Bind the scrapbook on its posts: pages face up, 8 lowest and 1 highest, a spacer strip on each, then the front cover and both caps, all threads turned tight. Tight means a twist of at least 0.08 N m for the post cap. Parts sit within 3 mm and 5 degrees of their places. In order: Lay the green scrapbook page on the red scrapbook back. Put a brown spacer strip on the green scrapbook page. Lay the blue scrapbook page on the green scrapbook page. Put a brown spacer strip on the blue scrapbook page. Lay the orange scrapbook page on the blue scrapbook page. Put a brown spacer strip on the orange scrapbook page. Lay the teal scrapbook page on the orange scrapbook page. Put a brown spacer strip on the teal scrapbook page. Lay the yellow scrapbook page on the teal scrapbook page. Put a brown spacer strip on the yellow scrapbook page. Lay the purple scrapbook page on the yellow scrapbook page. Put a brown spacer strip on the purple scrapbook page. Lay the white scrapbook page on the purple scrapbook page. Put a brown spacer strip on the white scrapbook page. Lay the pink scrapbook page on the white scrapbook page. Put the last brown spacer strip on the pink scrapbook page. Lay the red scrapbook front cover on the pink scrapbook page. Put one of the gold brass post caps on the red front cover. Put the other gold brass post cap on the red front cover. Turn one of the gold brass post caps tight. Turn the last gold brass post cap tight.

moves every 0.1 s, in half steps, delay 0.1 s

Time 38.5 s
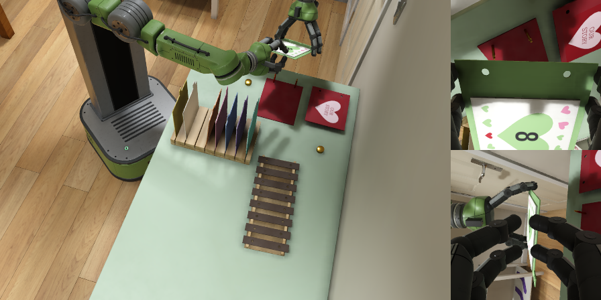C559 R553740479566543562499583444008t519488646i518512645m482513646r482488646e445711479 L575764512497591460578477442126t518574646i518426646m482425646r482574646e504720560

R452510452430462493500t500499500 L471586436552454504500
R452510452429458495500t500499500 L475570446542460501500
R451510454432452498500i500501500m500501500 L481544465528474500500
R450510456435448503500 L489520483513486499500
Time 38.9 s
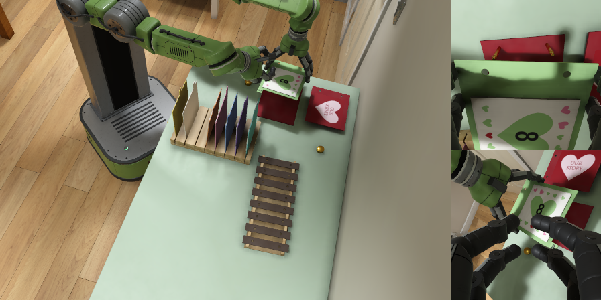C559 R543743468554568550522545414011t519486646i518513646m482514647r482486647e443709477 L570782500499600494594499466126t518574646i518426646m482425646r482574646e505721546

R450510458437446504500
R450510458441442508500 L495498502
R450512456444440513500
R452512452447436516500
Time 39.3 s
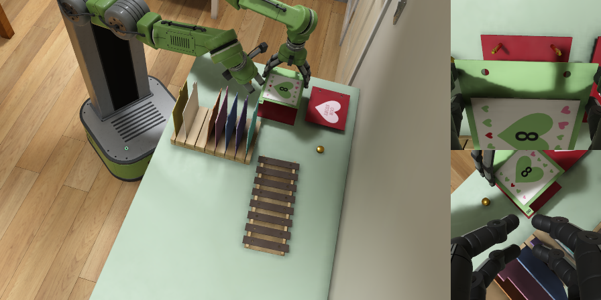C559 R532746458535588531557506418012t519486646i518514646m482514647r482486647e445706477 L569785498500600500596500472126t518574646i518426646m482425646r482574646e506720543

R454514453452434520500
R456512458460438521500
R460510464466444522500
R469506474474458518500 L496498500t500492503i500511504m500510504
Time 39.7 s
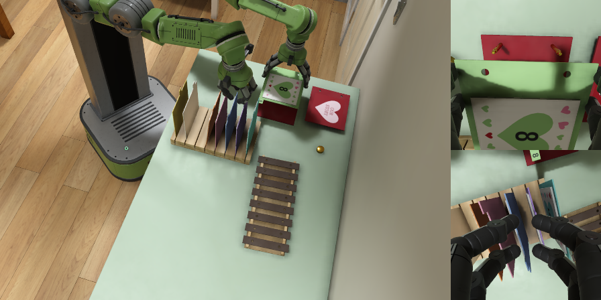C559 R522750447513599509589492454012t519486646i518514646m482515647r482486647e448705478 L569785498500600500596500472126t518574646i518426646m482425646r482574646e506721543

R481502489488478510500
R490500498
hold
hold
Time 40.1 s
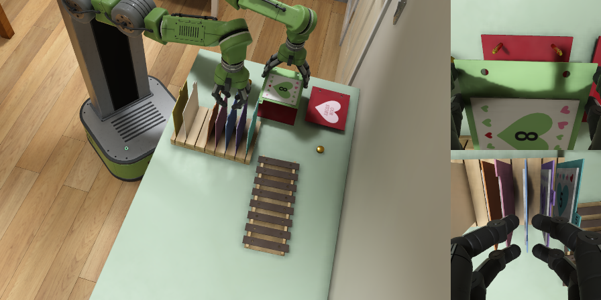C559 R518751442504600500596496473012t519486646i518514646m482515647r482486647e449705479 L569785498500600500596500472126t518574646i518425646m482425646r482574646e506721543

R497498501498500499500
hold
R497498503500500500500
R497504503 L499502504
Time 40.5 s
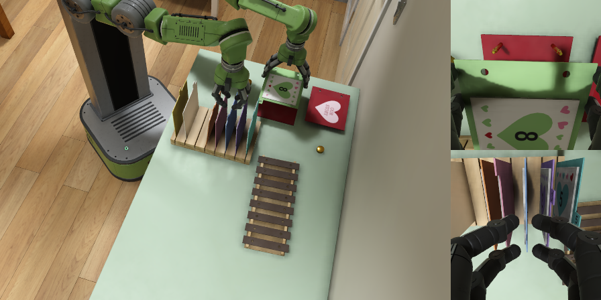C559 R518751442504600499596496473012t519486646i518514646m482515647r482486647e449706479 L569785498500600500596500472126t518574646i518425646m482425646r482574646e506721543

R496516500 L501510509
R496528499 L502520511
R496536499499500497500 L504526512500500500500
R498540499 L502526511
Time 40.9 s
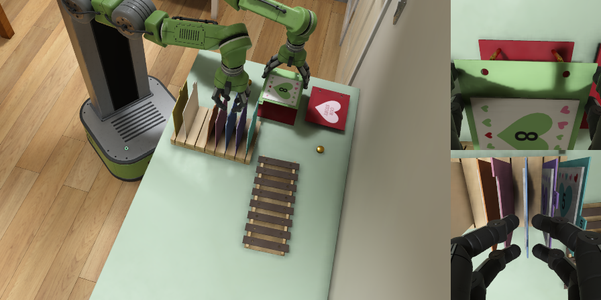C559 R518755442504600499596496473012t519486646i518514646m482515647r482486647e449707479 L570789500500600500596500472126t518574646i518425646m482425646r482574646e506722543

R499540502500500500500 L500520506500500500500
R502534501501500503500 L497520503
R504524500500500504500 L497522501
R505514498500500504500 L497530501
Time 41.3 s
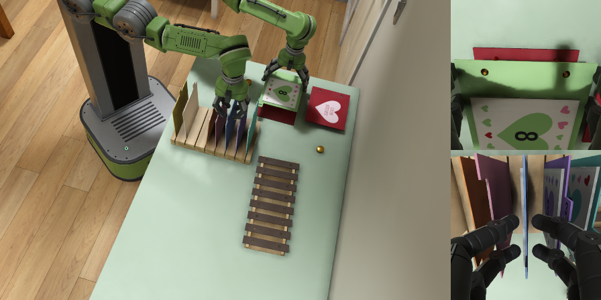C559 R519764442503600499596497473012t519486646i518514646m482515647r482486647e449712479 L571794501499600500596501472126t518574646i518425646m482425646r482574646e507724544

R504510500500500504500 L497538501
R500506500500500504500t500505500i500496500m500495500r500505500 L496536500t500496501i500506502m500505502r500494502
L497524501t500501500i500500501m500499500r500500501
Rt500505500i500496500m500495500r500505500 L497510501i500499499m500499499r500501500
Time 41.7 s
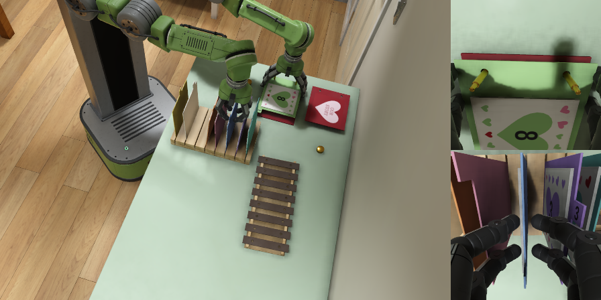C559 R521766442499600500596501473008t519489647i518513646m482513647r482488647e452708478 L571802501499600500596501472126t518574646i518424646m482424646r482574646e507727543

Rt500505500i500495500m500495500r500506500 L496502500t500502500i500499499m500499499r500501500
Rt500503500m500495500r500506500 Lt500502499i500498498m500498498r500502499
Rt500504498i500493497m500492497r500507497 Lt500502498i500497498m500497498r500503498
Rt500513492i500480489m500479488r500520488 Lt500508495i500492495m500492495r500509495
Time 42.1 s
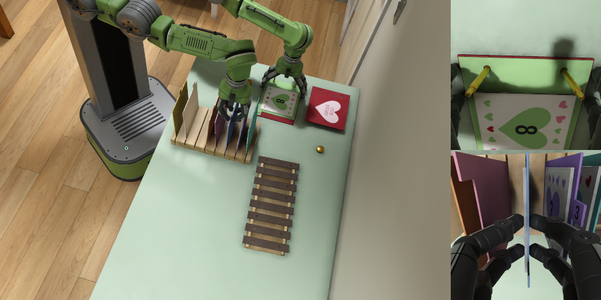C559 R520766442500600500596500473002t519492647i518510647m482510648r482492648e452708478 L570803501499600500596501472126t518577645i518422644m482422644r482576645e507728543

Rt500522486i500468479m500468478r500532478 Lt500511492i500489492m500489493r500512492
Rt500524485i500467478m500466476r500534476 Lt500509494i500492495m500492495
R497498501m500467478 Lr500505496
hold
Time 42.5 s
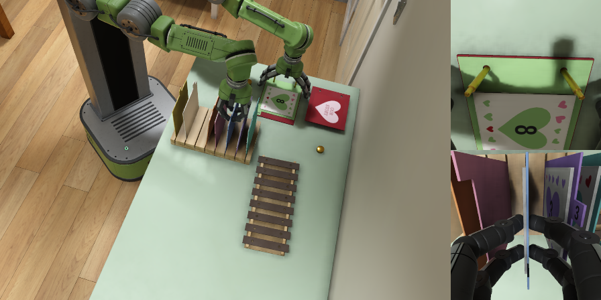C559 R521766442499600500596500473000t519494645i518508645m482508646r482493646e452708478 L571803501499600500596501472126t518587638i518413638m482413638r482587638e507728543

Rt499522487r500533478
hold
hold
R496490500 L497486501
R496478500 L498472499500496500500t500497502i500503502m500503502r500498501
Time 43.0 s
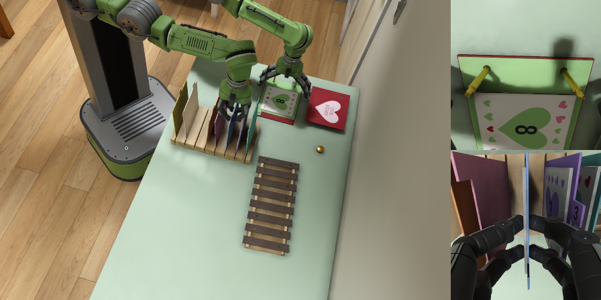C559 R521766442499600500596501473000t518494645i518508645m482508646r482493646e452708478 L570803501499600500596501472126t518588638i518412638m482412638r482588638e507728543

R494456498498500499500 L501454492499484502500t500495503i500505503m500505503r500496503e512486492
R495440492493500502500 L507442481498468506500t500496503i500505503e523478483
R489434472479500505500 L514442469497446509500r500497503
R482436451464500510500 L517450461497428514500t500499501i500504502m500504502r500497501
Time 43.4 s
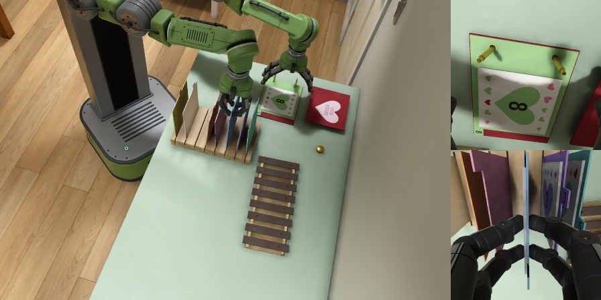C559 R520756440499600495596500473000t518494645i518508645m482508646r482493646e453704478 L572793497497600498599503490126t518584641i518416640m482416641r482585640e509725542

R477442436452500514500 L513458460497422514500i500500501m500501501r500499501
R477442430448500515500 L510464461500420513500t500498501i500503502m500503502r500495503
R475444429445500516500 L507470464500420513500t500499500i500499500m500499500r500501500
R475440431448500513500 L506474468499420515500t500501500
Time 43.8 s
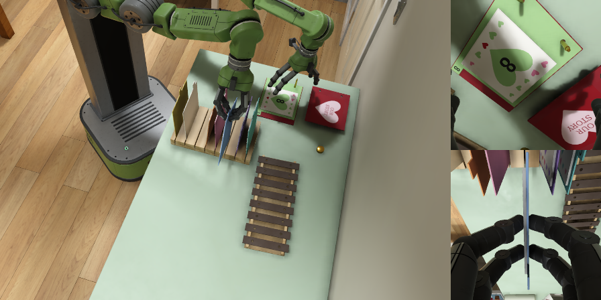C559 R516743424489592461596500473000t518494645i518508645m482508646r482493646e454703481 L575785488489599493587513547126t518582642i518418642m482419642r482582642e517713537

R477424453466500505500 L502480471499420515500t500501500r500502499
R482408478487502495500 L502484473501420515500
R490392509510502485500 L499488474501420515500
R501390539529500479500 L498492476501420515500
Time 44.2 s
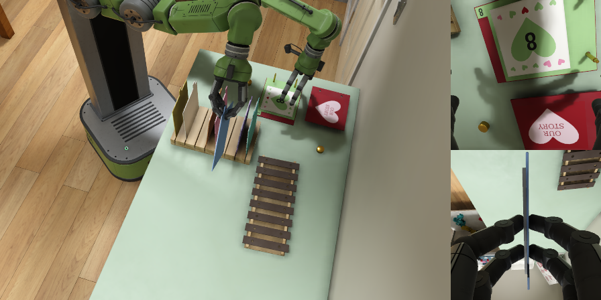C559 R513726415488583445596496473000t518494645i518508645m482508646r482493646e454702481 L577781482484598485543521588126t518583642i518417642m482418642r482583641e522708534

R512404566546498479500 L498496478501420515500
R519432586558496483500 L498498478500420517500
R526472591560494493500 L499502478499422519500
R527504583558496500500 L501506479497422518500
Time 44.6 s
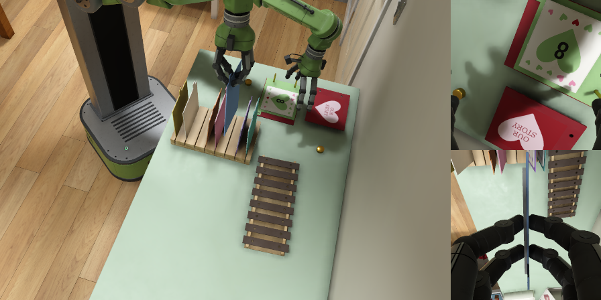C559 R517709431501597477596492472000t518494645i518508645m482508646r482493646e452680479 L577781476484596476482521596126t518583642i518417642m482418642r482583641e523707533

R518514556540498502500 L502508477497422520500
R503510527e515510489 L502508477496422522500
R496504511506500500500 L504508478496422522500
L506510479493422523500
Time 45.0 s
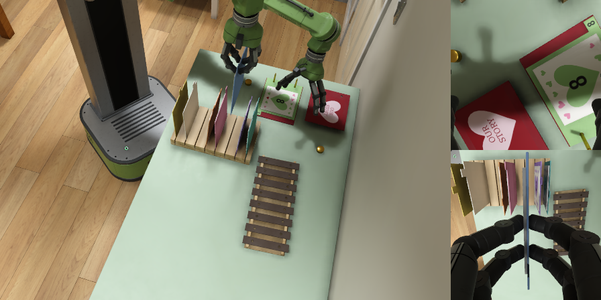C559 R521711441500600499596500473000t518494645i518508645m482508646r482493646e454668477 L579783470486592465429516568126t518583642i518417642m482418642r482583641e523709534

R492498504 L509510476491424524500
L512512474490428522500
L513510477492444516500
L509506482492464510500
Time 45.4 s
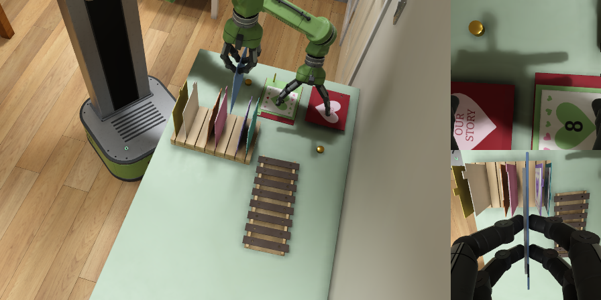C559 R521711441500600500596501473000t518494645i518508645m482508646r482493646e455669477 L582786465493588453402503519126t518583642i518417642m482418642r482583641e522712535

L503500491494484504500
hold
hold
hold
hold
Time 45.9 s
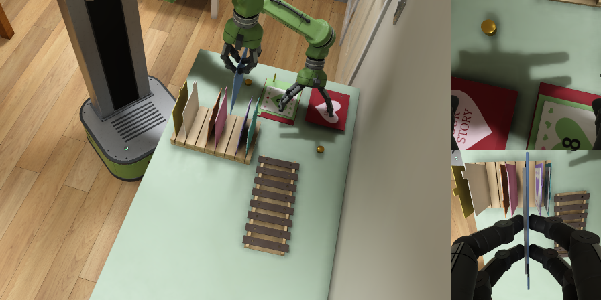C559 R521711441500600500596501473000t518494645i518508645m482508646r482493646e455669477 L583787463496586450400500508126t518583642i518417642m482418642r482583641e522713535

hold
hold
R490500503
hold
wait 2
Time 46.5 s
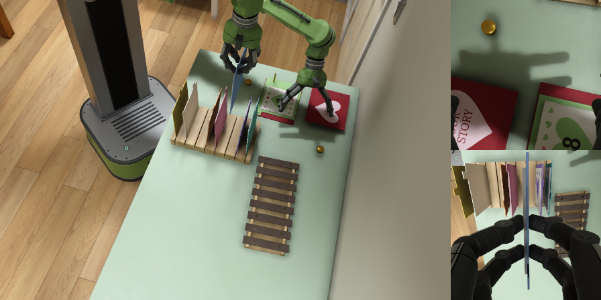C559 R521711441500600500596500473000t518494645i518508645m482508646r482493646e454669477 L583787463496586450400500508126t518583642i518417642m482418642r482583641e522713535

hold
B503496499
B510489497
B518481495
B524473493
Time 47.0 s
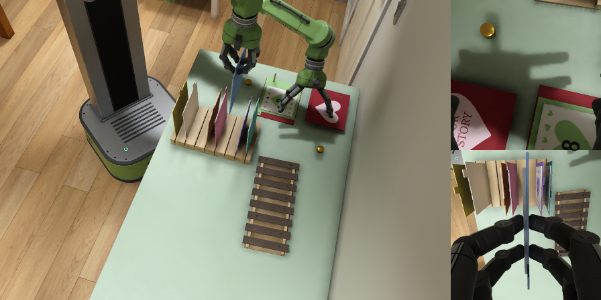C559 R520711440499600500596501473000t518494645i518508645m482508646r482493646e454669474 L583786460495586450400500509126t518583642i518417642m482418642r482583641e522713532

B530466491
B535460489
B539456488
B542453488
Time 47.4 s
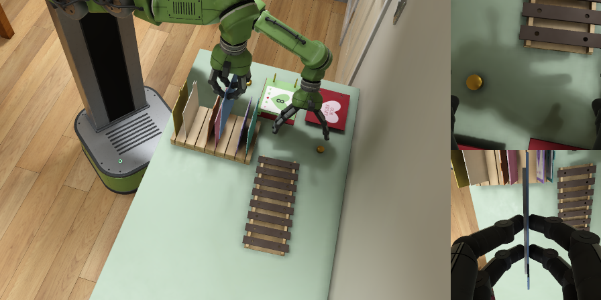C559 R512711417500600500595501470000t518494645i518508645m482508646r482493646e447669454 L576787436494586450401500512126t518583642i518417642m482418642r482583641e517713510

B544451487
B544450487
B543451487
B542453487
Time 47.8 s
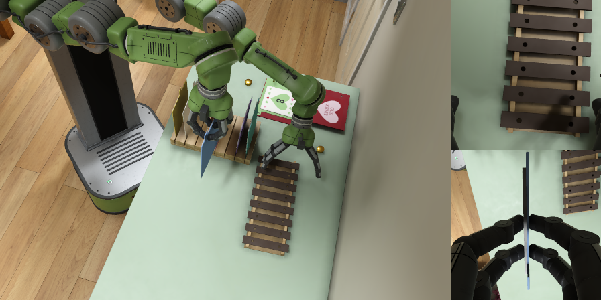C559 R501711385499600500594501466000t518494645i518508645m482508646r482493646e437669425 L565787402492586450401500515126t518583642i518417642m482418642r482583641e509713478

B539456488
B534461490
B529467491
B524474493
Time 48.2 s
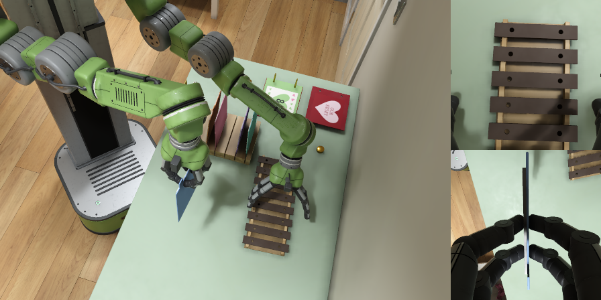C559 R489712356500600501593501463000t518494645i518508645m482508646r482493646e427669399 L553787371491587451402500519126t518583642i518417642m482418642r482583641e501713450

Rt501522487i499467478m499467478r499533477 B517481495
Ri499467478m499467478r499533477 L500498506 B510489497
Ri499467478m499467478r499533477
Ri499467478m499467478r499533477
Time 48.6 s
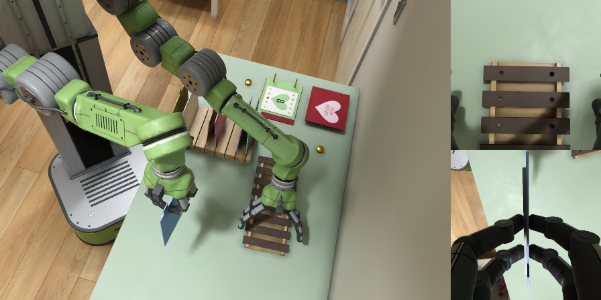C559 R483711343500600501592501461000t519494645i518508645m482507646r482493646e422669387 L548787357490587451402500521126t518583642i518417642m482418642r482583641e496713437

Ri499467478m499467478r499533477
Ri499467478m499467478r499533477
Ri499467478m499467478r499533477
Ri499467478m499467478r499533477
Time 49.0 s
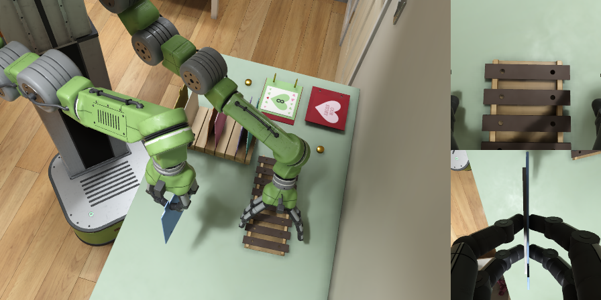C559 R484711345499600500592500462000t519494645i518508645m482507646r482493646e422669387 L549787358490586451402500520126t518583642i518417642m482418642r482583641e497713437

hold
hold
hold
hold
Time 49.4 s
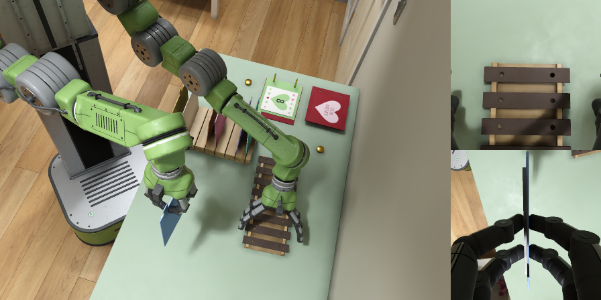C559 R483711343500600500592501461000t519494645i518508645m482507646r482493646e422669387 L548787357490587451402500521126t518583642i518417642m482418642r482583641e497713436

L494508504
L494522504
L494536504
L495542507
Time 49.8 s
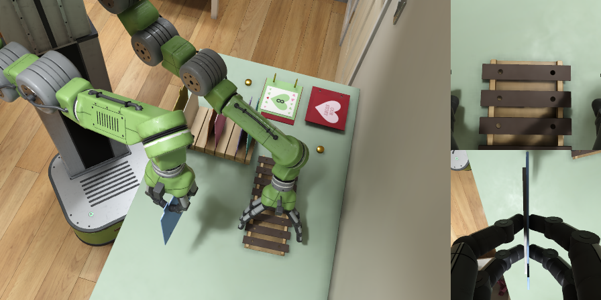C559 R483711344500600500592501461000t519494645i518508645m482507646r482493646e422669387 L548789358489586451402500520126t518583642i518417642m482418642r482583641e497714436

L495542507
L496534505t500496502i500504502m500503502r500496502
L497522503t500493503i500506503m500506503r500494503
L497510501t500494503m500506503r500494503
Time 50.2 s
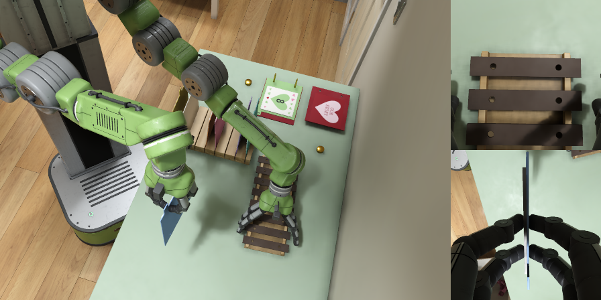C559 R484711344500600500592501461000t519494645i518508645m482507646r482493646e422669387 L548799358489587451402500521126t518582642i518418642m482418642r482583642e498718436

L495502502i500504503m500505503r500495503
Li500503502m500504502
Lt500499501i500504502m500504502r500496502
Lt500498501i500504501m500501500r500499500
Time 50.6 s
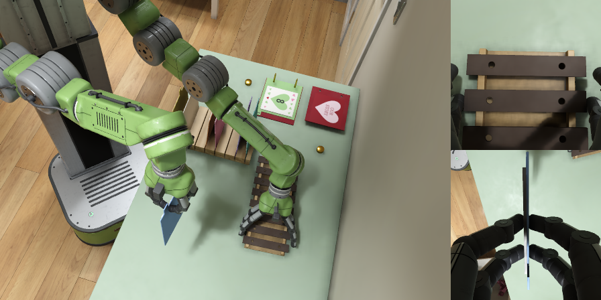C559 R483711344500600500592501461000t519494645i518508645m482507646r482493646e422669387 L548800358490587451402500521126t518576645i518423645m482424645r482577645e498719436

Li500501500r500499500
Lt500498501i500505502m500506502r500494503
Lt500495502i500511504m500512505r500487505
L495488502t500492502i500515504m500516505r500484505
R493500506 L497474503t500493502i500512503r500484505e495504502
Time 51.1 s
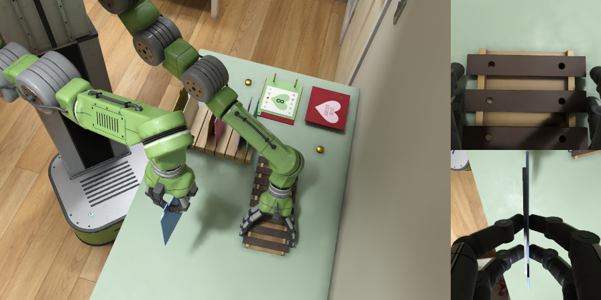C559 R483711344500600500592501461000t519494645i518508645m482507646r482493646e422669387 L548800358490586451402500521126t518573647i518430648m482425646r482575646e498719436

R490508520501508498500e495520507 L498448506t500503499i500492497m500502500r500498500
R487518540506516496500 L503422510502498501500m500502501r500498501
R489530564514526486500 L508404514502496501500r500497501
R491540580521536478500 L513396518502496501500m500504502
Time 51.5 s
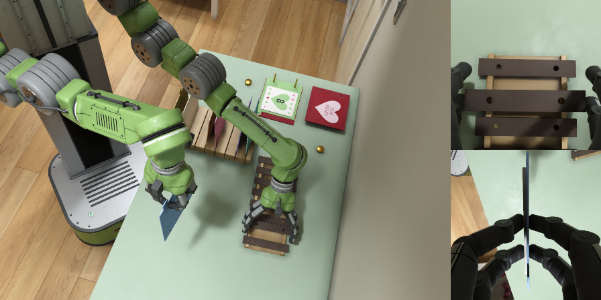C559 R483714348501600502590500456000t519494645i518508645m482507646r482493646e420673389 L549790359490587451402500520123t518571647i518432648m482425645r482575645e496717438

R500550585531546475500 L515390523504496500500m500505502r500495502
R518558584542554473500 L518380526504494500500r500495502
R540560577551556472500 L520380531504494501500m500506502r500494502
R558558568556556476500 L523380534504494501500
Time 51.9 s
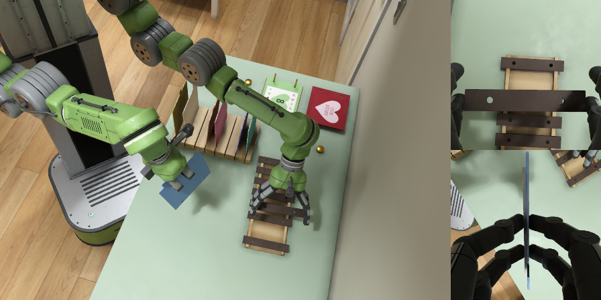C559 R485724366523595519570498429000t519494645i518508645m482507646r482493646e410689396 L553767364492588453401500516126t518573647i518428647m482425646r482575646e496707441

R572554559558556481500 L527382542504494501500m500507502r500493502
R582550554561556484500e501534498 L529384549504496501500e532502506
R590544551562554487500 L531388559504496501500m500507502e537502510
R595538548564552490500 L532396568504496500500m500508503r500492503e534466517
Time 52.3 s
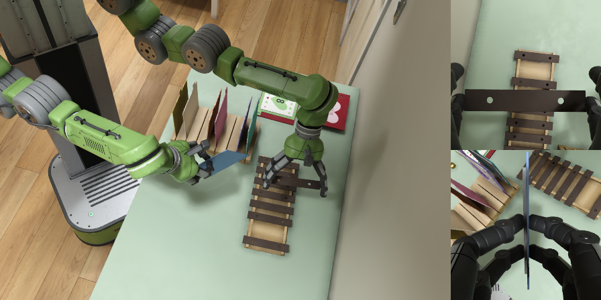C559 R501736381548577542537526411000t519494645i518508645m482507646r482493646e407700398 L559741372494589454401499511126t518573647i518428647m482425646r482575646e500701443

R599532550565550492500 L533404576504496501500e531446525
R602522553567550493500 L534414587504496501500m500508503e530450533
R599512560569546494500 L535432601m500509503r500491503e528456540
R594504567570544496500e519520511 L536452609e527468547
